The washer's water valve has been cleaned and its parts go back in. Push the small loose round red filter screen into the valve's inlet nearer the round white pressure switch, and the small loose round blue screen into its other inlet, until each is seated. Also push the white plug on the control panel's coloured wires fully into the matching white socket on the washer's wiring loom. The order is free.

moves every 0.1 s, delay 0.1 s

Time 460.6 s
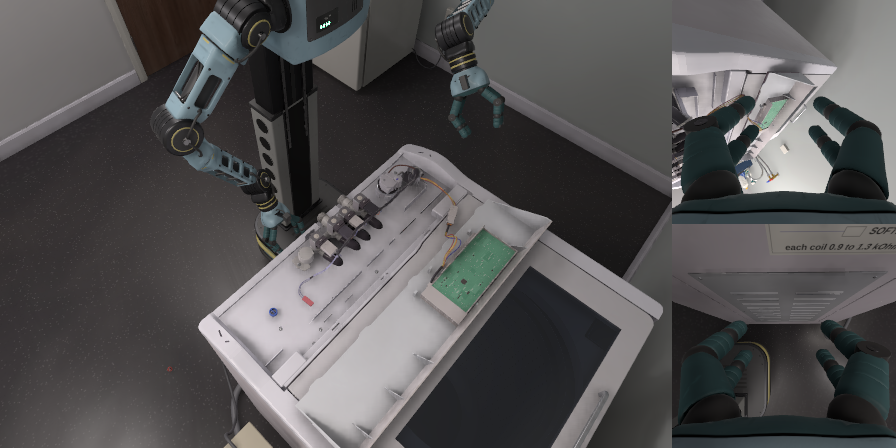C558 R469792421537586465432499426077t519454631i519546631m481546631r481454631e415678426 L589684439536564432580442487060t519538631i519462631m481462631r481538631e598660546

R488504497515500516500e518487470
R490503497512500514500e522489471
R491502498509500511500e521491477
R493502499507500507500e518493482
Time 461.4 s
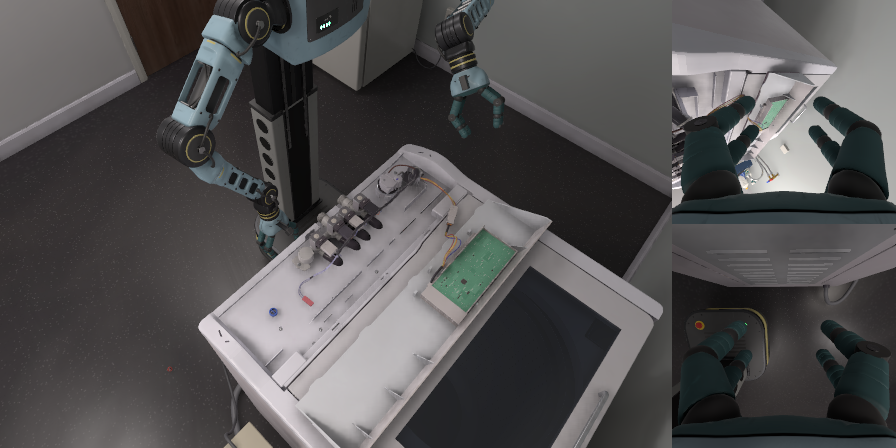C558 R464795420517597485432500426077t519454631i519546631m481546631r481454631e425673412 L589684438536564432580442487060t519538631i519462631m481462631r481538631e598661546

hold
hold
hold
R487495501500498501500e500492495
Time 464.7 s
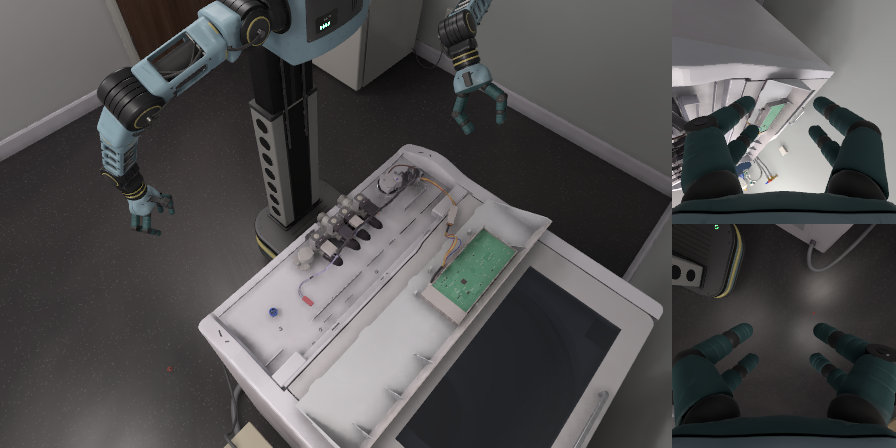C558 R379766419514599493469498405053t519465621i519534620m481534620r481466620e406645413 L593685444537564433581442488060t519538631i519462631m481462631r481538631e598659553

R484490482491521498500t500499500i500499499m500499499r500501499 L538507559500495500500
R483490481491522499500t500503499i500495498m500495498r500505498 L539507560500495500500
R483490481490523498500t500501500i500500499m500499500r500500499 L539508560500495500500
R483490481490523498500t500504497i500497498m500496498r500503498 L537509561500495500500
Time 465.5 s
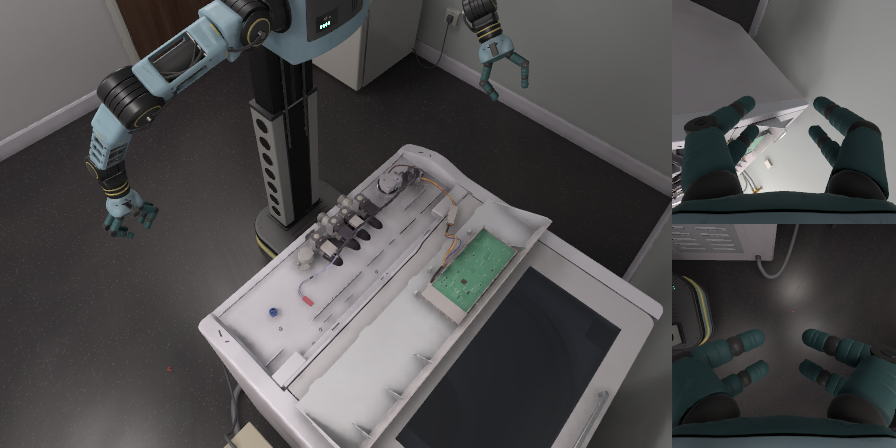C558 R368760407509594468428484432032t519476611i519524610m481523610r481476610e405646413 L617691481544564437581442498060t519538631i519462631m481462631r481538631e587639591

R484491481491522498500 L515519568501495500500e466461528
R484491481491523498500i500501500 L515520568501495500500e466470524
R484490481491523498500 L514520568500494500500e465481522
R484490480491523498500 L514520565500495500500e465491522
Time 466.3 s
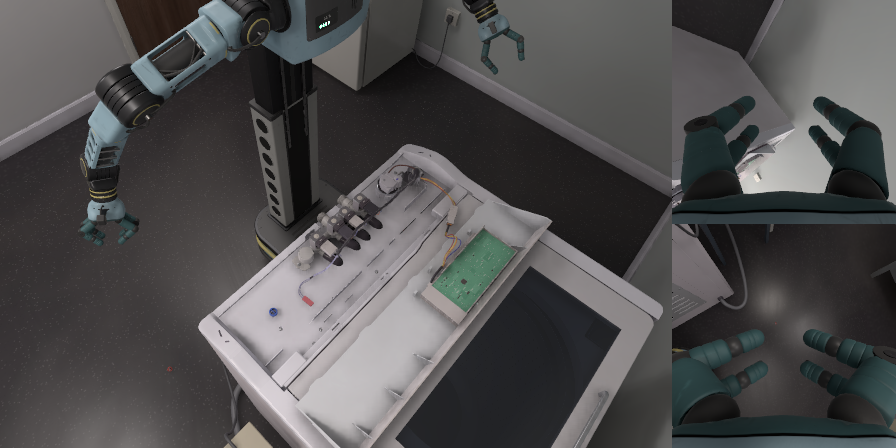C558 R357754394492586450404479479034t519475610i519525609m481524609r481475609e405645413 L628702523551564442581442507060t519538631i519462631m481462631r481538631e566624607

R485491480491523498500
R485491480491522498500
R485491479491522498500
R485490480491522498500
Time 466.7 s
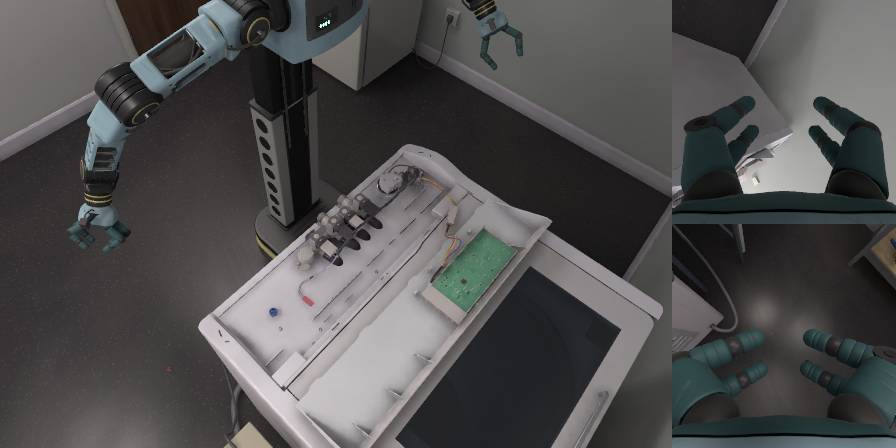C558 R351751387480581445402480506034t519475610i519525609m481524609r481475609e406643413 L629704529552564444581442508060t519538631i519462631m481462631r481538631e563624609

R484490480491523498500
R484490480491523499500
R484490479491522499500
R485490480491522498500
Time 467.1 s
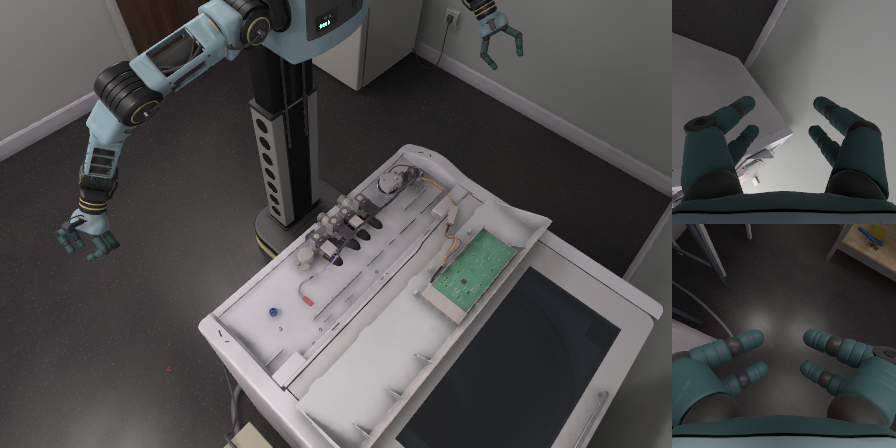C558 R346748380468576444407484532034t519475610i519525609m481524609r481475609e406642412 L629704529552565444581442508060t519538631i519462631m481462631r481538631e563624609

R485490479491522498500
R484490479491523498500
R484490479491522499500
R485490480492521499500
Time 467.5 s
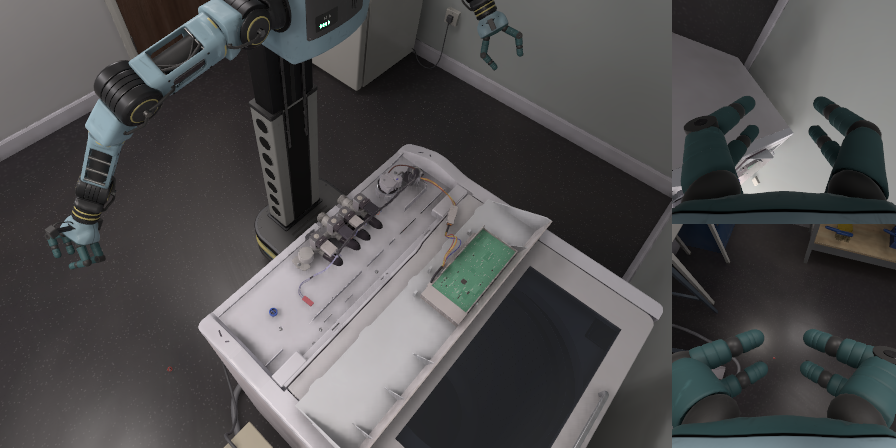C558 R340744374455571446418491556034t519475610i519525609m481524609r481475609e406642412 L629704529552565444581442508060t519538631i519462631m481462631r481538631e563624609

R487491482492520499500
R489493486493517498500
R492495489495513498500
R495496493497508499500
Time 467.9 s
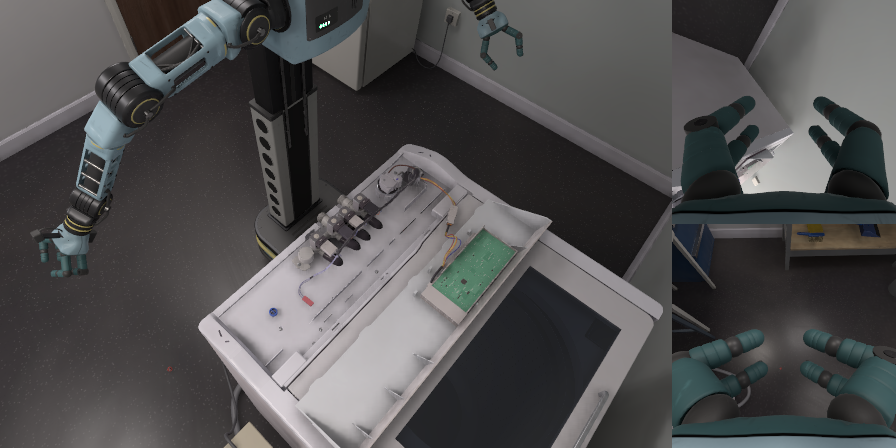C558 R335742367445568451432498574034t519475610i519525609m481524609r481475609e407642411 L629704529552565444581442508060t519538631i519462631m481462631r481538631e563624609

hold
hold
hold
hold
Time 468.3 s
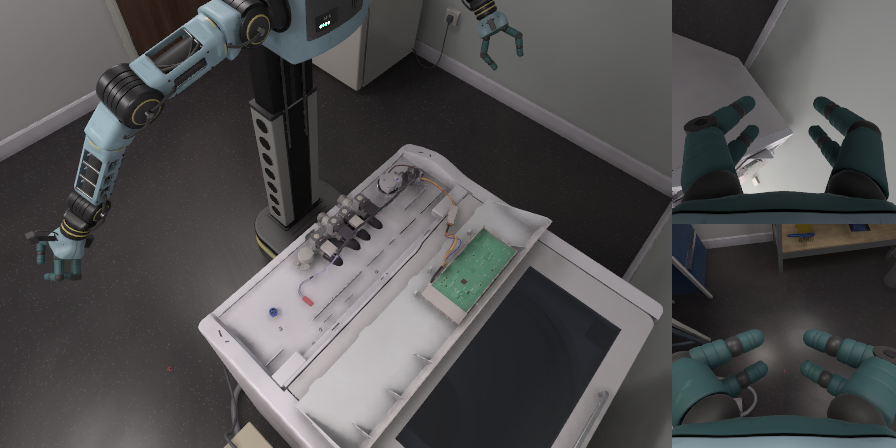C558 R334741366442567454438500578034t519475610i519525609m481524609r481475609e407643411 L629704529552565444581442508060t519538631i519462631m481462631r481538631e563624609

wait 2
L501501500
L501501499
hold
L501501500
hold
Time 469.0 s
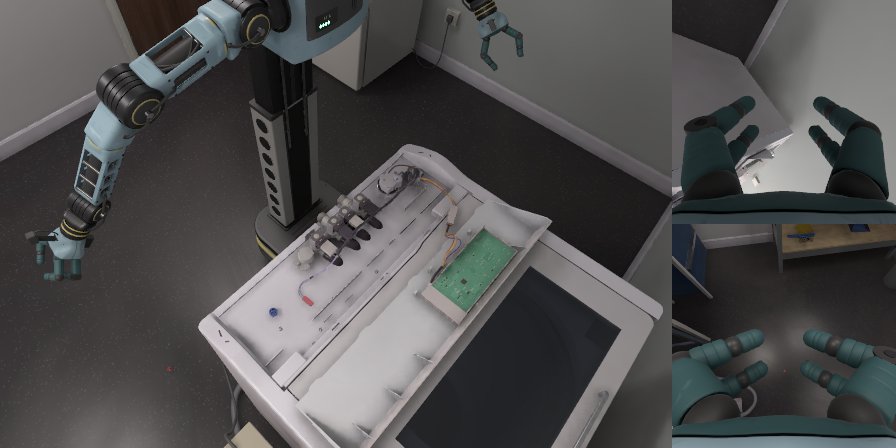C558 R334741366442567454438500578034t519475610i519525609m481524609r481475609e407643411 L629705529552565444581442508060t519538631i519462631m481462631r481538631e563624609

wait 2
R501500500
R501502500e500503500 L500503501e499504500
R501506500e500506500 L500506501e499507500
R500510501e500511500 L500511501e499512500
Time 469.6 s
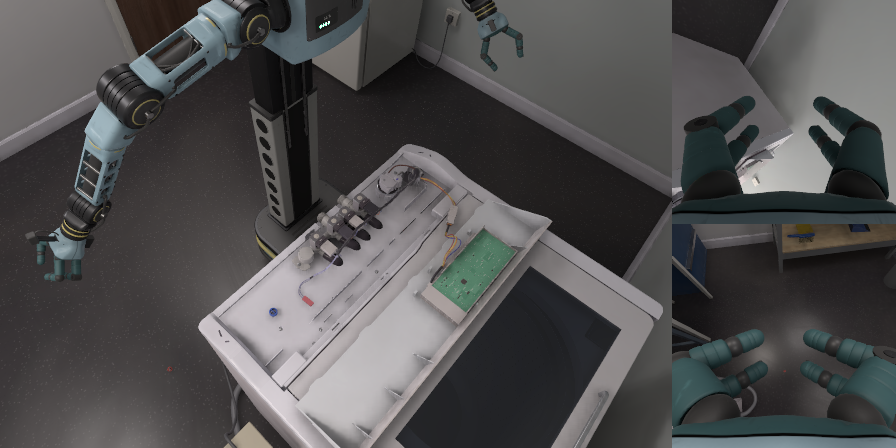C558 R334742366442567454438500578034t519475610i519525609m481524609r481475609e407644411 L629706529552565444581442508060t519538631i519462631m481462631r481538631e563625609

R500514501e500515500 L500515500e500515500
R500518501e500519500 L500519500e500519500
R500522500e500523500 L501523500e500523500
R500526500e500527500 L501527501e500527500
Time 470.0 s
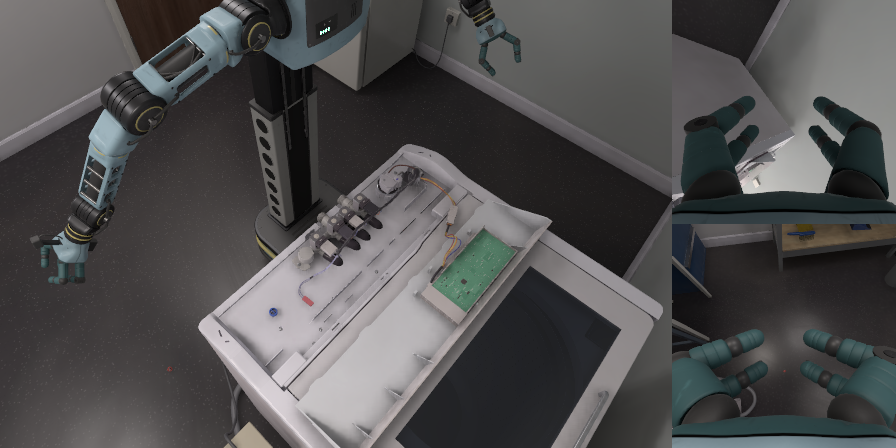C558 R334747366442567454438500578034t519475610i519525609m481524609r481475609e407649411 L629711529552565444581442508060t519538631i519462631m481462631r481538631e563631609

R500530500e500531500 L501531501e500531500
R500534500e501535501 L500534501e500534500
R500533500e501534500 L500533501e500533500
R500531500e500532500 L500532501e500532500
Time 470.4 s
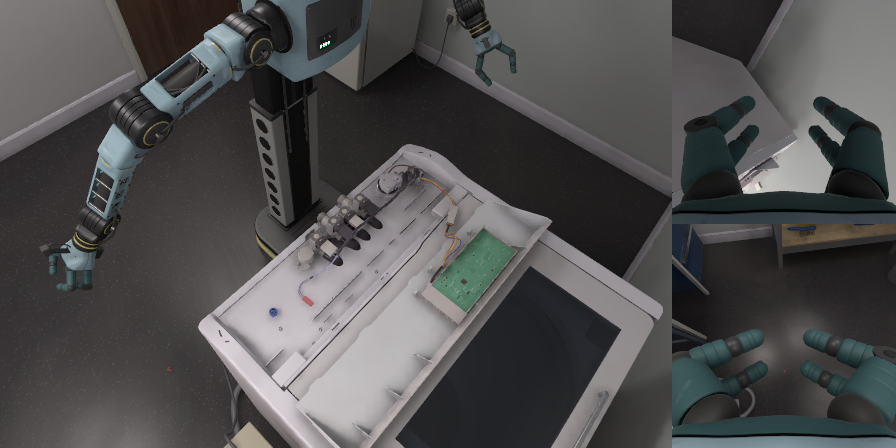C558 R334756366442567454438500578034t519475610i519525609m481524609r481475609e407657411 L629720529552565444581442508060t519538631i519462631m481462631r481538631e563639609

R500530501e500531500 L500531501e500531500
R501529501e500530500 L500530500e500530500
R500527501e500528500 L500528500e500527500
R501527501e500527500 L500528500e500527500
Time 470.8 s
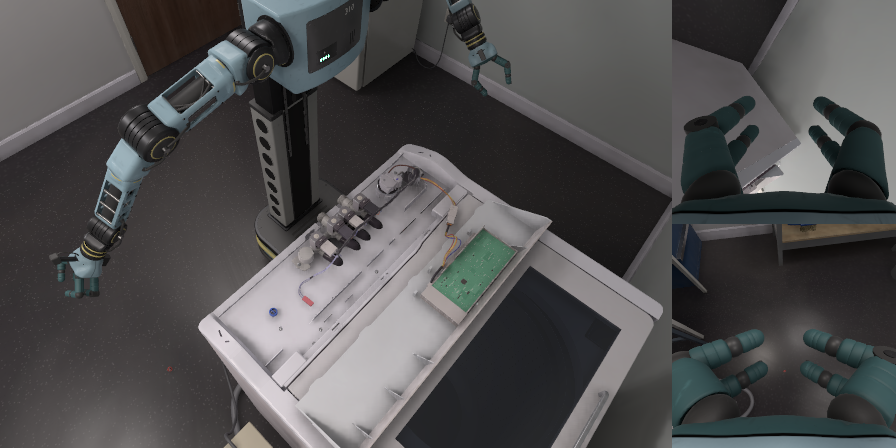C558 R334766366442567454438500578034t519475610i519525609m481524609r481475609e407667411 L629730529552565444581442508060t519538631i519462631m481462631r481538631e563649609

R500526501e500527500 L500527501e500526500
R500525500e500526500 L500526501e500526500
R500525500e500526500 L500525501e500525500
R500525501e500526500 L500526500e500526500
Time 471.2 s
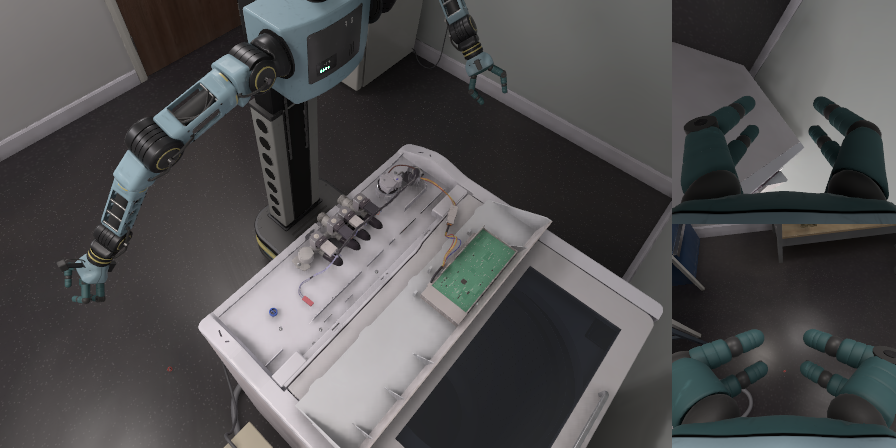C558 R334776366442567454438500578034t519475610i519525609m481524609r481475609e407678411 L629740529552565444581442508060t519538631i519462631m481462631r481538631e563660609

R501524501e500524500 L500524500e500524500
R501522501e500522500 L501523500e500523500
R500521500e500521500 L501521501e500521500
R500522500e500523500 L500523501e500523500
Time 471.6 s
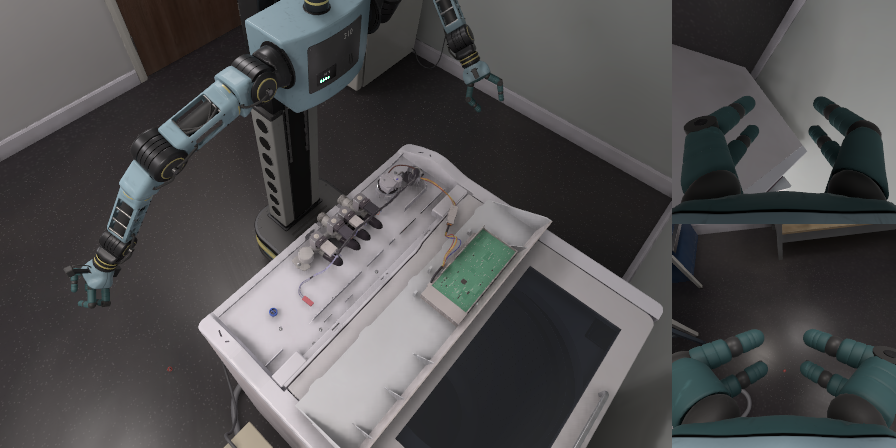C558 R334783366442567454438500578034t519475610i519525609m481524609r481475609e407684411 L629747529552565444581442508060t519538631i519462631m481462631r481538631e563666609

R500523500e500523500 L500523501e500523500
R500524500e500524500 L500524500e500524500
R500527501e500527500 L500527500e500527500
R500527501e500528500 L500528500e500528500
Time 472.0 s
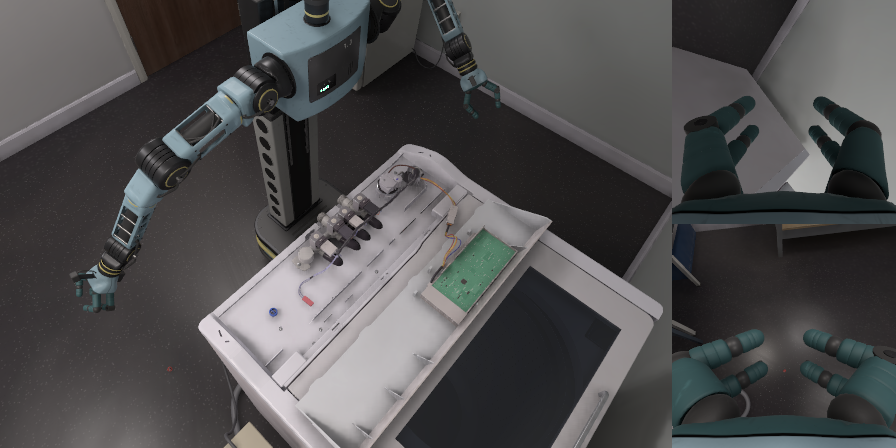C558 R334790366442567454438500578034t519475610i519525609m481524609r481475609e407692411 L629754529552565444581442508060t519538631i519462631m481462631r481538631e563673609

R500525501e500526500 L500526501e500526500
R500522500e500523500 L501524501e500523500
R501523500e500523500 L500524501e500523500
R501524500e500525500 L500525501e500525500
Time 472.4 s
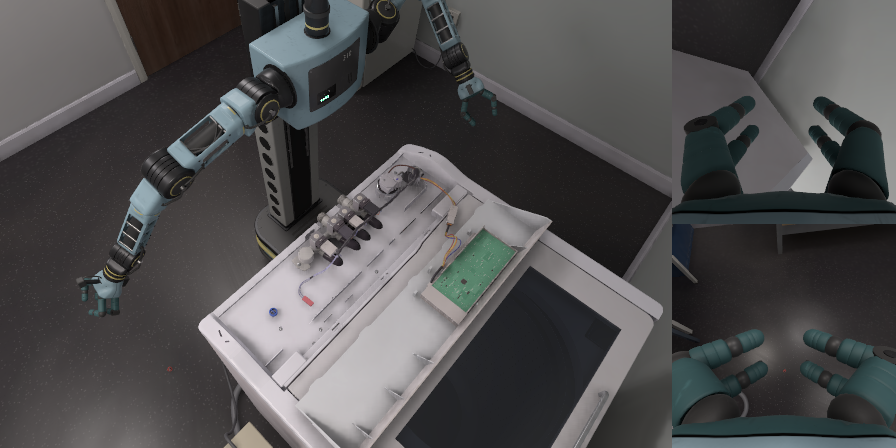C558 R334798366442567454438500578034t519475610i519525609m481524609r481475609e407700411 L629763529552565444581442508060t519538631i519462631m481462631r481538631e563681609

R500523500e500524500 L500524500e500524500
R500523501e500524500 L500524500e500524500
R500522501e500523500 L500522500e499522499
R500524501e500525500 L500524501e500524500
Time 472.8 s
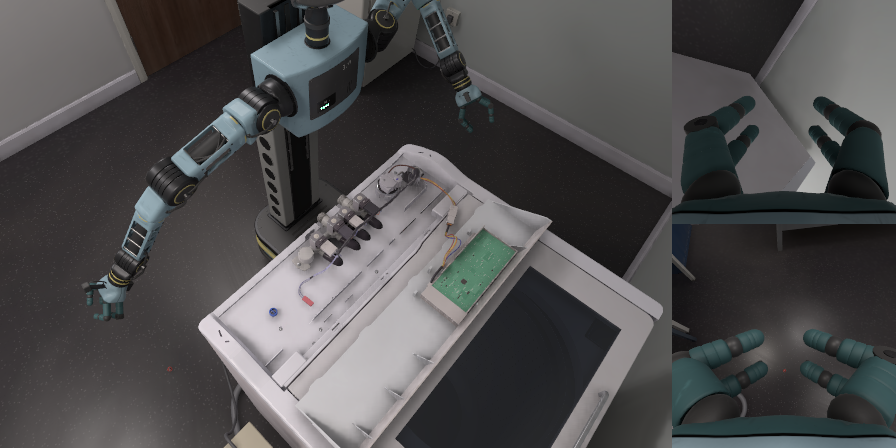C558 R334806366442567454438500578034t519475610i519525609m481524609r481475609e407708411 L629770529552565444581442508060t519538631i519462631m481462631r481538631e563689609

R500523500e500524500 L500523501e500523500
R500523500e500524500 L501524501e500524500
R500522500e500523500 L500523500e500523500
R500522500e500523500 L500523500e500523500
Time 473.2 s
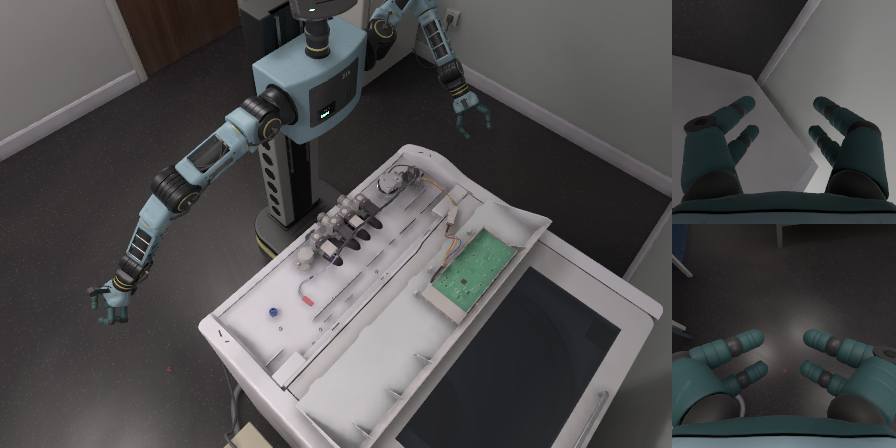C558 R334814366442567454438500578034t519475610i519525609m481524609r481475609e407715411 L629778529552565444581442508060t519538631i519462631m481462631r481538631e563697609

R500522501e500522500 L500522500e500522500
R500523501e500523500 L500524501e500523500
R500523501e500524500 L500524501e499523499
R500524500e500525500 L500525501e500525500
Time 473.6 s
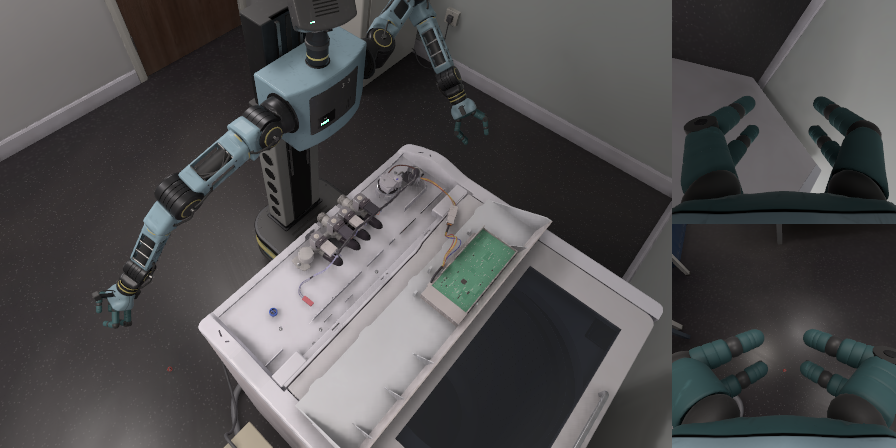C558 R334822366442567454438500578034t519475610i519525609m481524609r481475609e407725411 L629786529552565444581442508060t519538631i519462631m481462631r481538631e563706609

R500524500e500524500 L501524500e500525500
R500526500e500526500 L501526500e500527500
R500527501e500528500 L500528500e500528500
R501525500e500525500 L500526501e500526500
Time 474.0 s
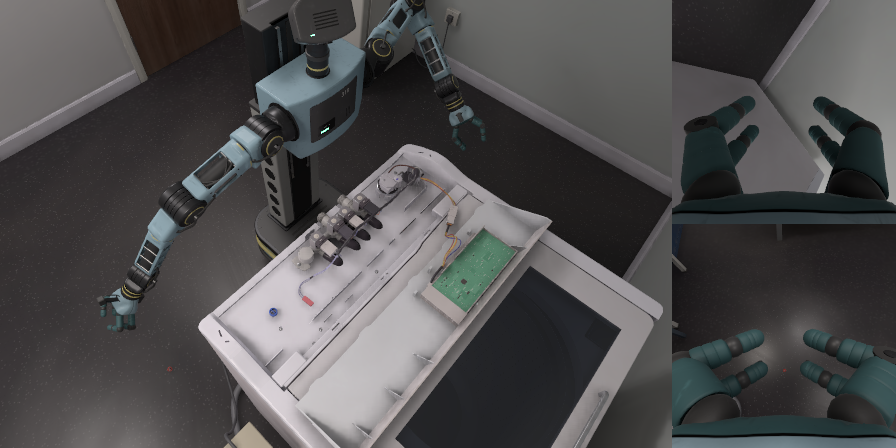C558 R334830366442567454438500578034t519475610i519525609m481524609r481475609e407731411 L629794529552565444581442508060t519538631i519462631m481462631r481538631e563712609

R501523500e500524500 L500524501e499523499
R500521500e499521500 L500522501e500522500
R500519501e499518499 L500519500e499519500
R500514501 L500515500e499515500
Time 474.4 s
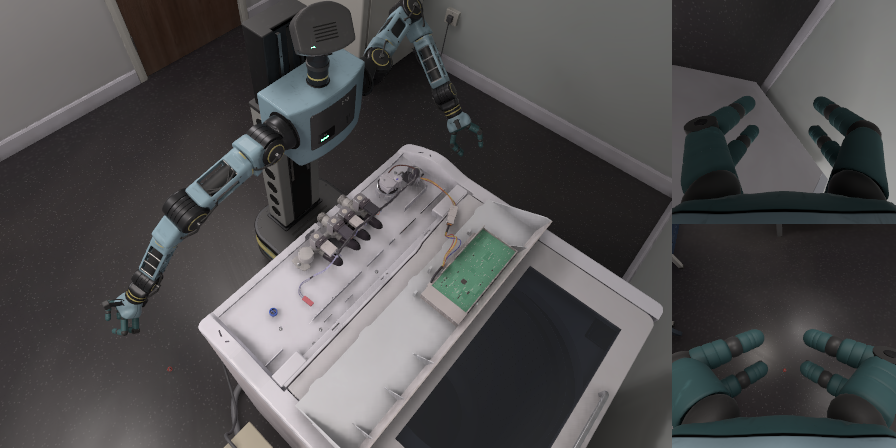C558 R334838366442567454438500578034t519475610i519525609m481524609r481475609e407740411 L629802529552565444581442508060t519538631i519462631m481462631r481538631e563722609

R500510500 L500511500e499512500
Le500506500
hold
hold
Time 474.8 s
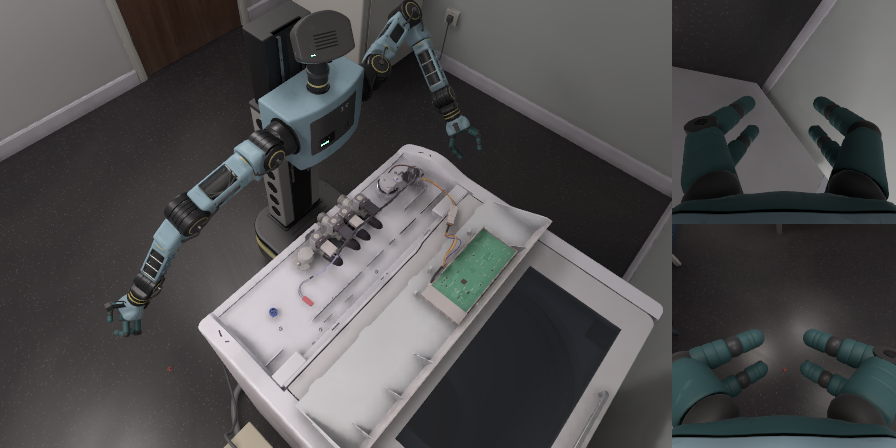C558 R334840366442567454438500578034t519475610i519525609m481524609r481475609e407743411 L629805529552565444581442508060t519538631i519462631m481462631r481538631e563725609

hold
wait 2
R500501500 L500502501
R500504500e500505500 L500505501e500504500
R500508501e500508500 L500508501e500508500
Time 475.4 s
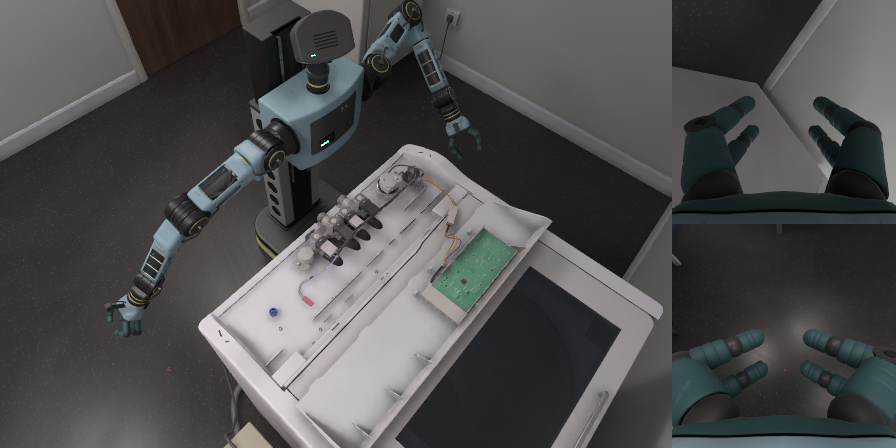C558 R334841366442567454438500578034t519475610i519525609m481524609r481475609e407743411 L629805529552565444581442508060t519538631i519462631m481462631r481538631e563725609

R501512501e500512500 L501513500e500513500
R500516500e500516500 L501517500e500517500
R500520500e500521500 L500521500e500521500
R500524500e500525500 L500525501e500525500
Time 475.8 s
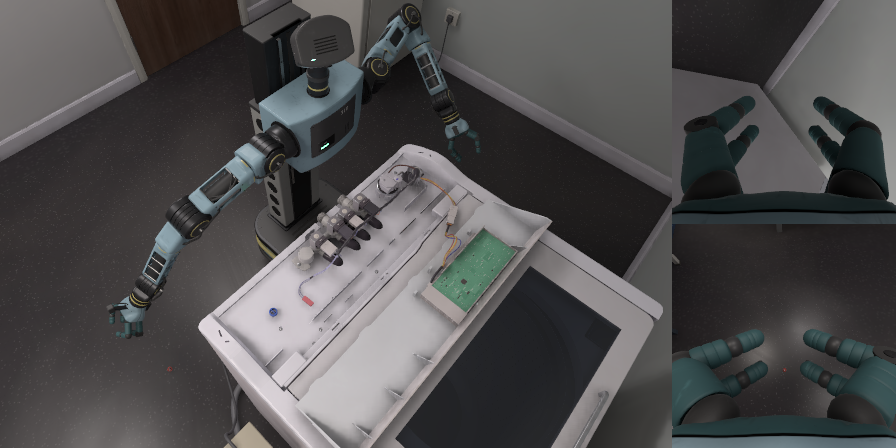C558 R334846366442567454438500578034t519475610i519525609m481524609r481475609e407748411 L629810529552565444581442508060t519538631i519462631m481462631r481538631e563730609

R500528500e501529500 L500528501e500528500
R500532500e501533501 L500533501e501532500
R500530500e500531500 L500531500e501530500
R500530501e500531500 L500531500e500531500
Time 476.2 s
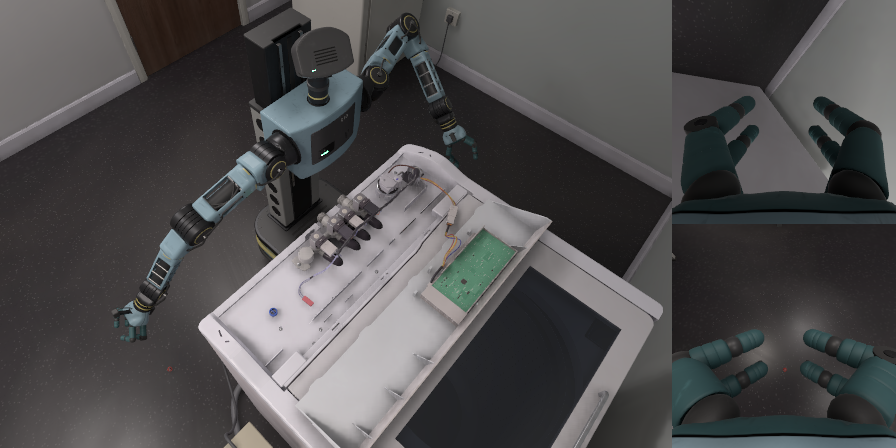C558 R334854366442567454438500578034t519475610i519525609m481524609r481475609e407755411 L629818529552565444581442508060t519538631i519462631m481462631r481538631e563737609

R501530501e500530500 L500530500e500530500
R501529500e500530500 L500529500e500530500
R500526500e500527500 L500527500e500527500
R500526500e500527500 L500527501e500527500
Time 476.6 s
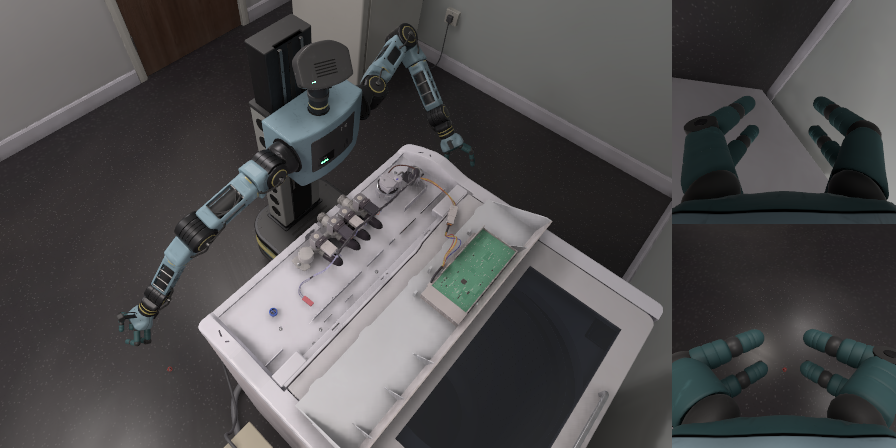C558 R334864366442567454438500578034t519475610i519525609m481524609r481475609e407765411 L629828529552565444581442508060t519538631i519462631m481462631r481538631e563747609

R500525501e500526500 L500526501e500526500
R500523501e500524500 L501524501e500524500
R500521500e500522500 L501522500e500522500
R500522500e500523500 L500522500e500522500
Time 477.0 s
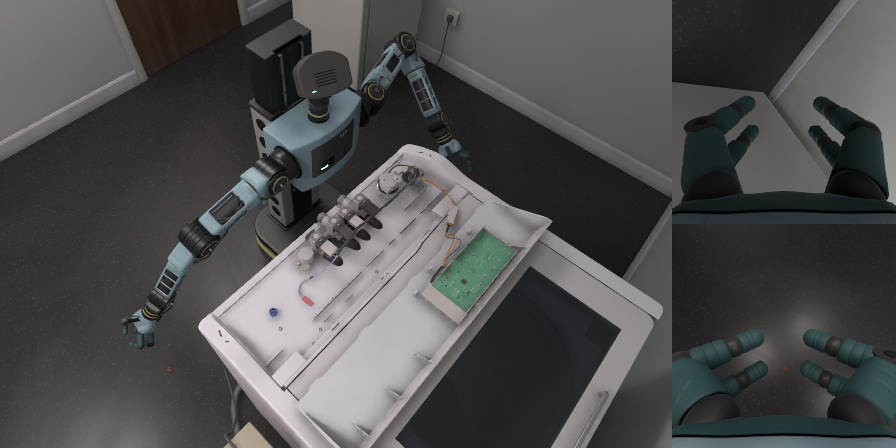C558 R334872366442567454438500578034t519475610i519525609m481524609r481475609e407773411 L629836529552565444581442508060t519538631i519462631m481462631r481538631e563755609

R500522500e500523500 L500522500e500522500
R500522500e500522500 L500522500e500521500
R500524500e500525500 L500525500e500524500
R500524500e500524500 L500525500e500524500
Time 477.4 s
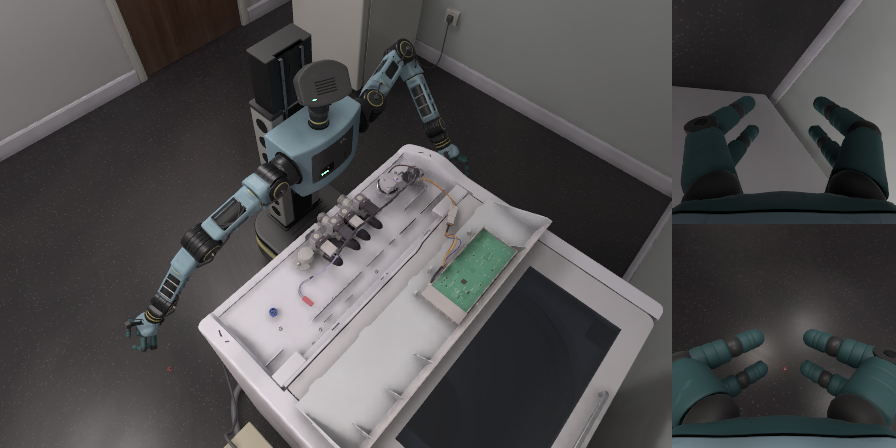C558 R334879366442567454438500578034t519475610i519525609m481524609r481475609e407781411 L629843529552565444581442508060t519538631i519462631m481462631r481538631e563762609

R500526501e500527500 L500527500e500527500
R500525501e500525500 L500525501e500525500
R500525501e500526500 L500526501e500526500
R500523500e500524500 L500524501e500524500
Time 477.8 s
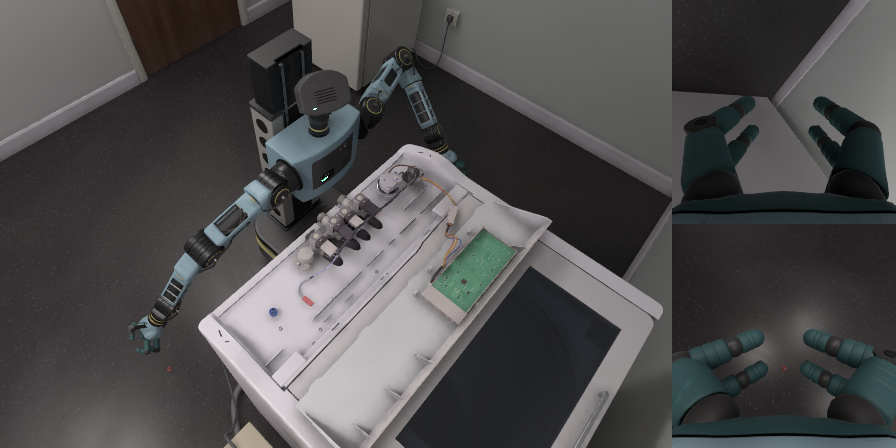C558 R334888366442567454438500578034t519475610i519525609m481524609r481475609e407789411 L629852529552565444581442508060t519538631i519462631m481462631r481538631e564771609

R500522500e500523500 L500523500e500523500
R500521500e500522500 L500522500e500522500
R500521500e500522500 L500522500e500522500
R500521500e500521500 L500521500e500521500
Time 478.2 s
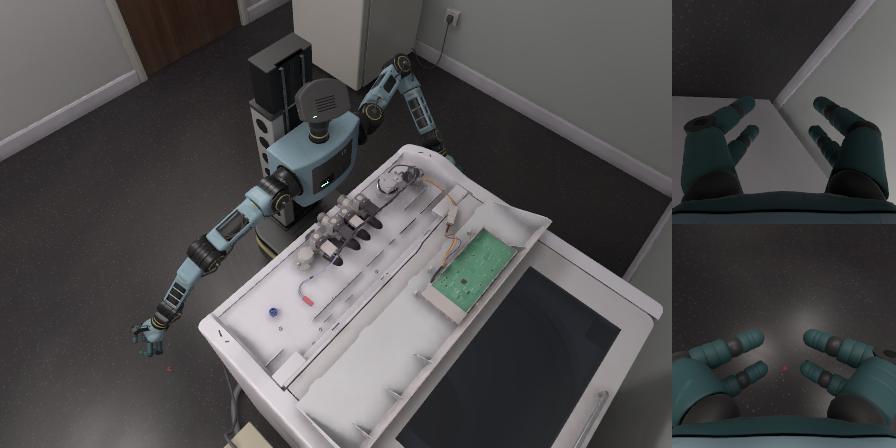C558 R334895366442567454438500578034t519475610i519525609m481524609r481475609e407797411 L629859529552565444581442508060t519538631i519462631m481462631r481538631e563778609

R501523500e500523500 L500523500e500523500
R500522500e499522500 L500523500e500523500
R500525500e500525500 L500526500e500526500
R500525500e500526500 L500526501e499525499
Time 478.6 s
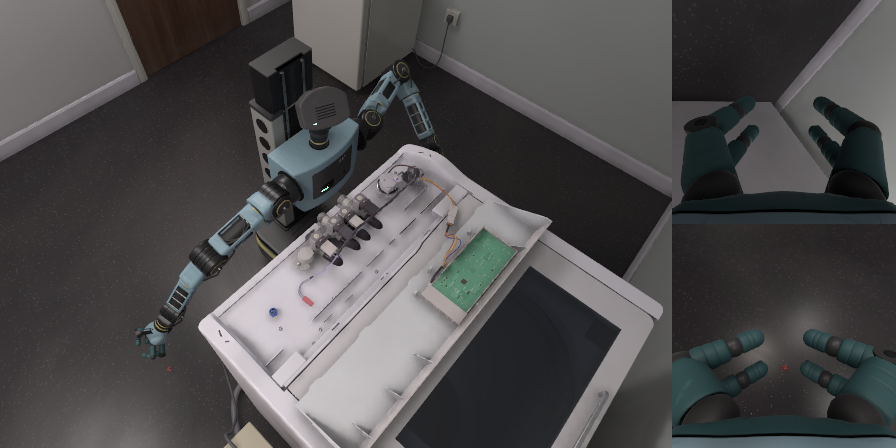C558 R334902366442567454438500578034t519475610i519525609m481524609r481475609e407804411 L629866529552565444581442508060t519538631i519462631m481462631r481538631e563785609

R500527500e500528500 L500527501e500527500
R500526500e500527500 L500526501e500526500
R500525501e500526500 L500526500e500526500
R501524500e500524500 L500525500e500525500
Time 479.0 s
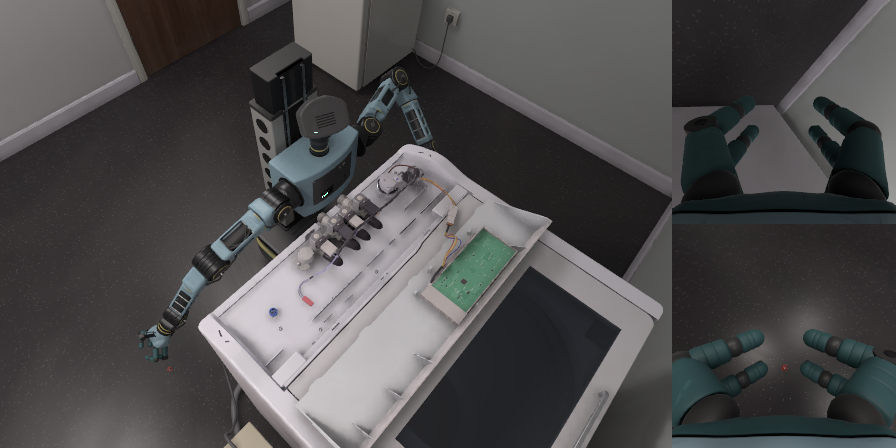C558 R334911366442567454438500578034t519475610i519525609m481524609r481475609e407812411 L629875529552565444581442508060t519538631i519462631m481462631r481538631e563794609

R500523500e500523500 L501524500e500524500
R500525500e500526500 L501526500e500526500
R500526500e500527500 L500526500e500526500
R500526500e500526500 L500526500e500526500
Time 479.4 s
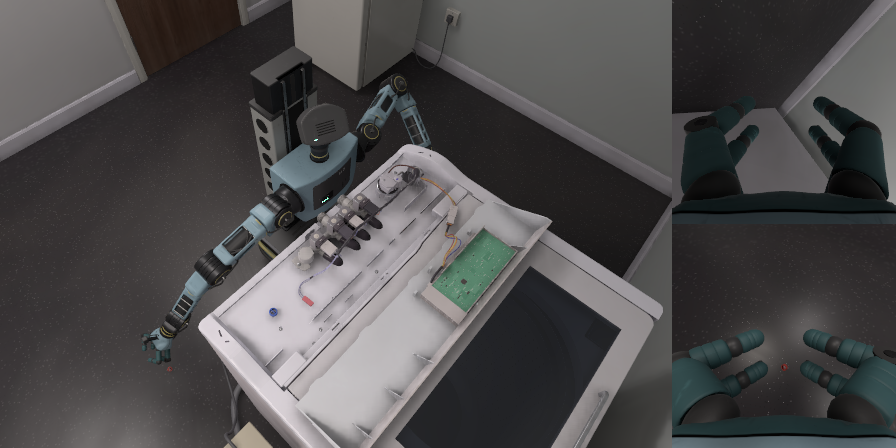C558 R334920366442567454438500578034t519475610i519525609m481524609r481475609e407823411 L630884529552565444581442508060t519538631i519462631m481462631r481538631e563804609

R500526500e500527500 L500527500e500527500
R500525500e500525500 L500526500e500526500
R500526500e500527500 L500527500e500527500
R500526501e500526500 L500526500e500526500
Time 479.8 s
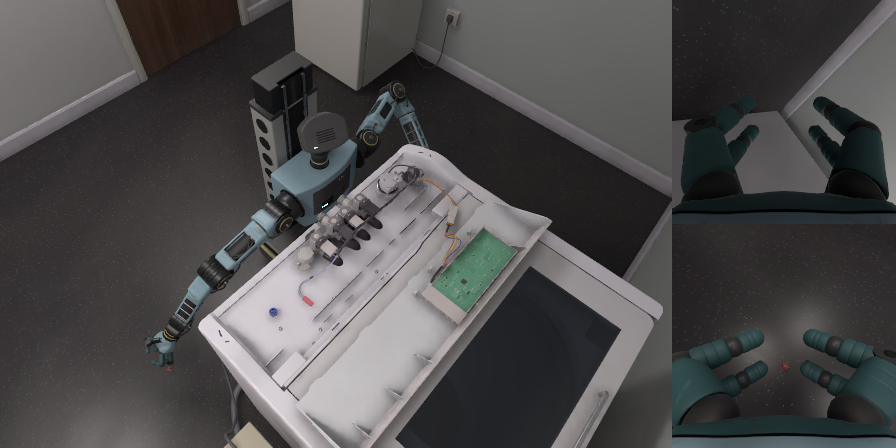C558 R334928366442567454438500578034t519475610i519525609m481524609r481475609e407829411 L629892529552565444581442508060t519538631i519462631m481462631r481538631e563811609

R500526500e500526500 L500526501e500526500
R500524500e500524500 L500525501e499524500
R500521500e499521499 L500522500e499522500
R500518500e499518499 L500519500e499519500
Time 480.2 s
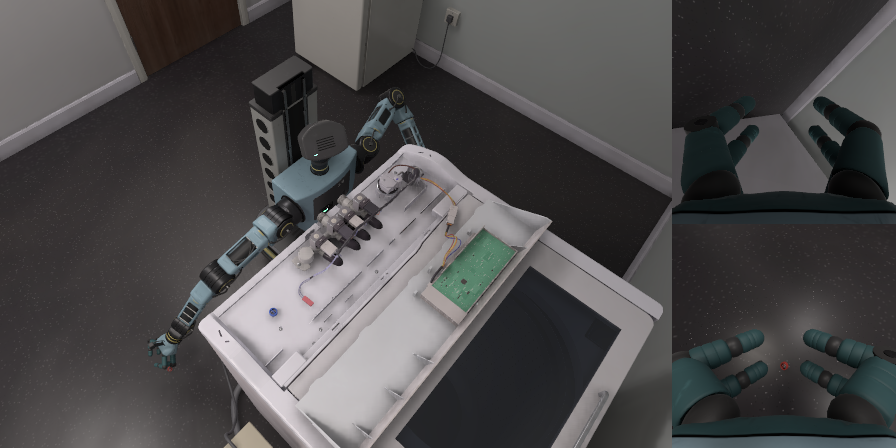C558 R334936366442567454438500578034t519475610i519525609m481524609r481475609e407837411 L629900529552565444581442508060t519538631i519462631m481462631r481538631e563819609

R500514500 L500514500e499515500
R500509500 L500510500e500510500
Le500506500
hold
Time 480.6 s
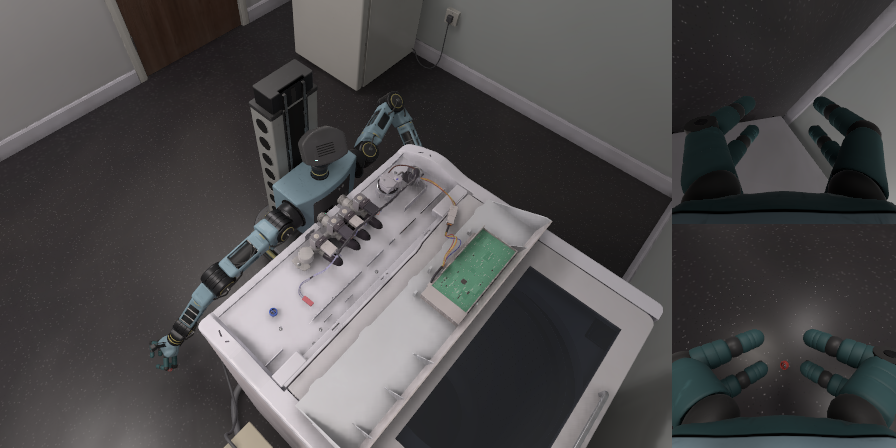C558 R334940366442567454438500578034t519475610i519525609m481524609r481475609e407842411 L629904529552565444581442508060t519538631i519462631m481462631r481538631e563824609

hold
hold
R500501500
R500505500e500506500 L500506500e500505500
R500513500e500514500 L500514500e500513500
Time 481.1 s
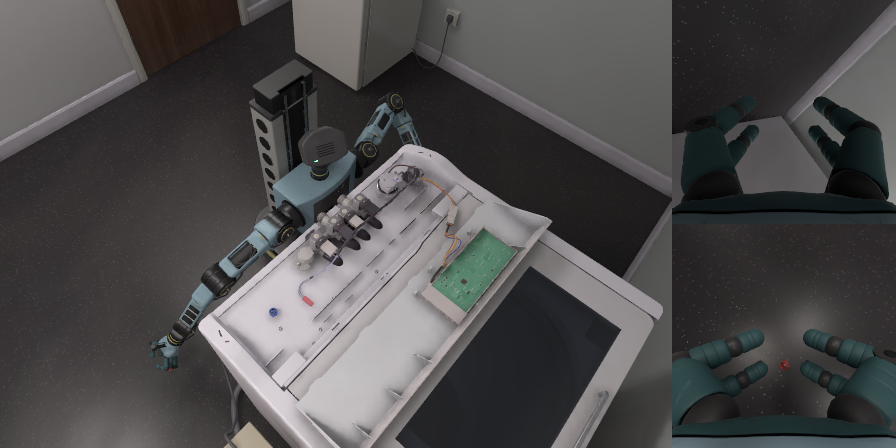C558 R334941366442567454438500578034t519475610i519525609m481524609r481475609e407843411 L629905529552565444581442508060t519538631i519462631m481462631r481538631e563825609

R500523500e500523500 L500524500e500523500
R500530500e500531500 L500530501e500530500
R500533500e500534500 L500533501e500533500
R500530500e500531500 L500531501e500531500
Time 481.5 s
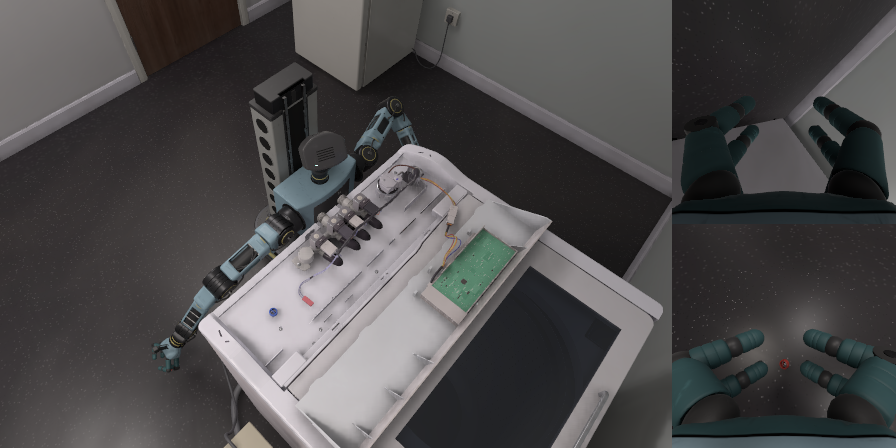C558 R334948366442567454438500578034t519475610i519525609m481524609r481475609e407849411 L629912529552565444581442508060t519538631i519462631m481462631r481538631e563831609

R500523500e500524500 L500525500e500524499
R500513500
hold
hold
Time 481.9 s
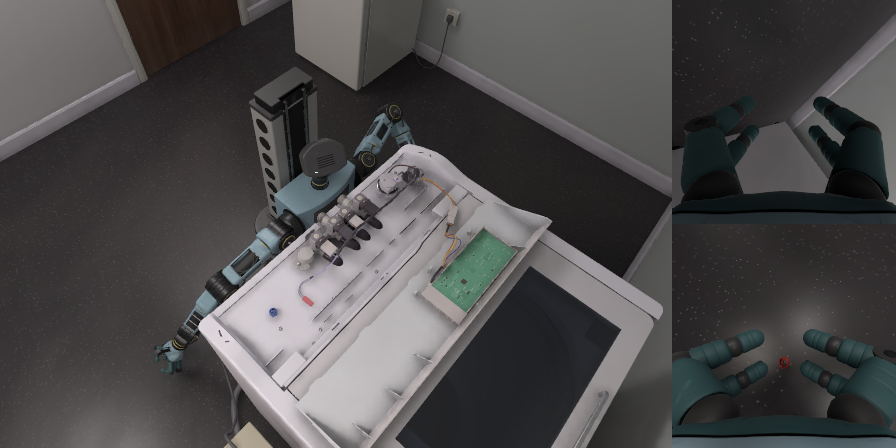C558 R334955366442567454438500578034t519475610i519525609m481524609r481475609e407857411 L629920529552565444581442508060t519538631i519462631m481462631r481538631e563839609

hold
R500510500m500501500
R500520500
R500528500
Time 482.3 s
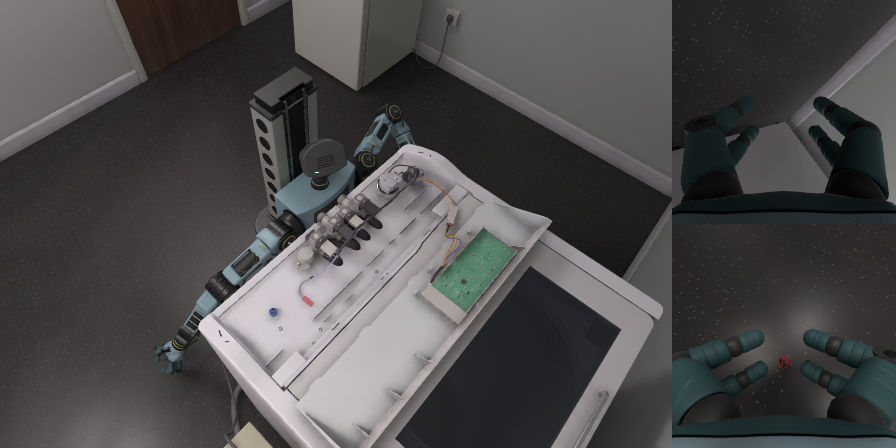C558 R334957366442567454438500578034t519475610i519525609m481525609r481475609e407858411 L629920529552565444581442508060t519538631i519462631m481462631r481538631e563839609

R500531500
R499531500
R499530500
R500526500
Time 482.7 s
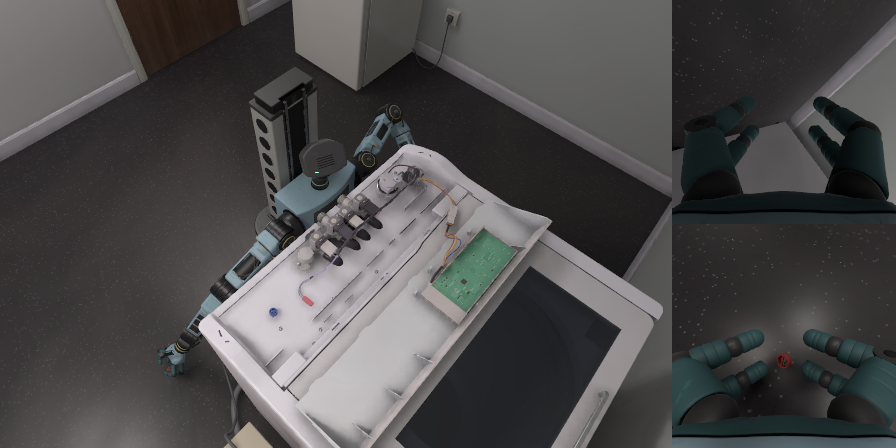C558 R333967365442567454438500578034t519475610i519525609m481525609r481475609e408870414 L629920529552565444581442508060t519538631i519462631m481462631r481538631e563839609

R500521501
R500513501
Rr500499501
hold
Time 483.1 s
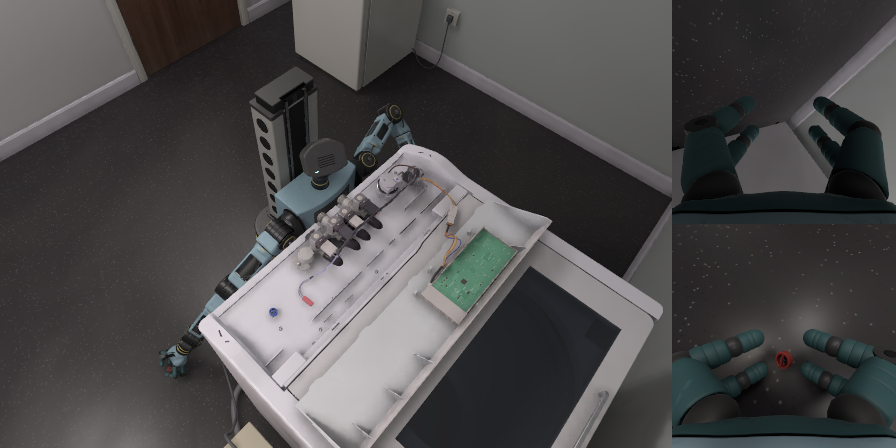C558 R333971365442567453438500578034t519475610i519525609m481524608r481476608e410879418 L629920529551565444581442508060t519538631i519462631m481462631r481538631e563839609

Rm500501502r500499502
hold
Rr500498502
R501507502m500502502
R501502501r500498503
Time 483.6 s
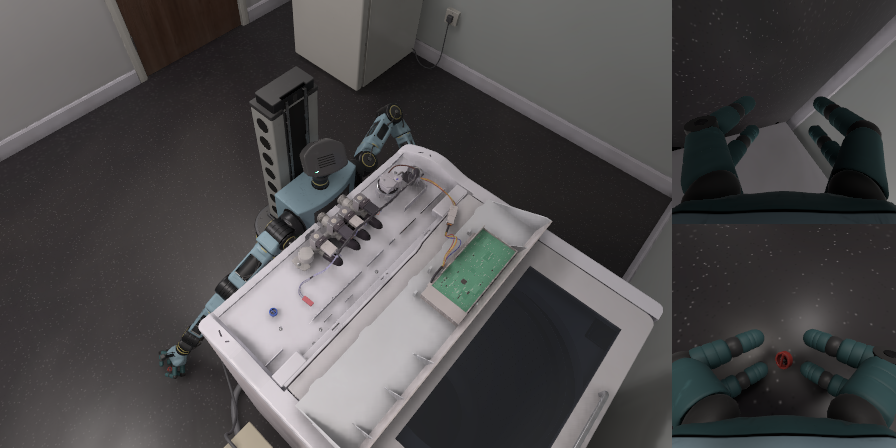C558 R333971365442567454438500578034t519475610i519525609m481524608r481476608e410879418 L629920529551565444581442508060t519538631i519462631m481462631r481538631e563839609

R500497501m500502503
R498493502
R494490503r500497502
R490489505m500501501
